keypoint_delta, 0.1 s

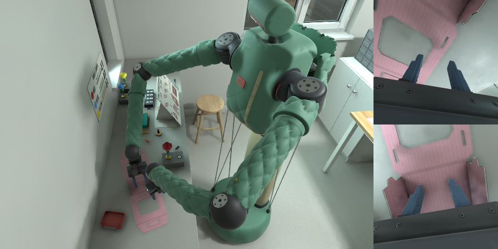R -273 1218 792, 13 94 -32, -93 0 -37, 51. L -165 1197 709, 0 100 0, 78 0 62, 50. Base. Camera 1244, -1 69 72, 100 1 0

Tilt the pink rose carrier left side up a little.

R501513499500499500500499500 L505511489505499491492499510 B500500500
